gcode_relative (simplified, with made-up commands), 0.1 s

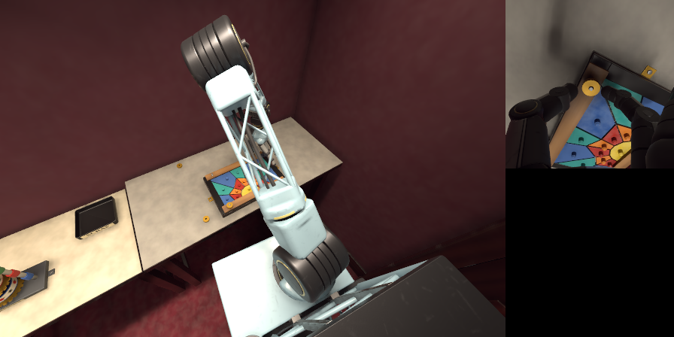R 672 -146 922, 0 0 -100, -87 -50 0, 36, tips 0 -31 176, 30 124 157, 0 28 178, -30 124 157. Base. Head -24 52. Camera 9 173 1704, 57 -25 -79, -40 -92 0

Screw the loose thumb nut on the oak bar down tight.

G91 G1 X-0.3 Y0.0 Z-1.4 A-0.1 B0.1 C10.5 S35.2
